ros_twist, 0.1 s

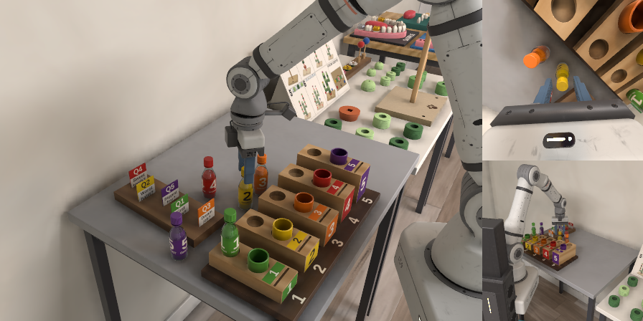R 503 -178 879, 0 -1 -100, -29 96 -1, 42. Base. Camera 471 610 1417, 5 -84 -54, -100 -6 1

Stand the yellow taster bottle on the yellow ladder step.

twist: {linear: {x: 0.002, y: 0.000, z: -0.004}, angular: {x: 0.00, y: 0.00, z: 0.00}}
gripper: {position: 0.017}
cmd_vel: {linear: {x: 0.000, y: 0.000}, angular: {z: 0.00}}
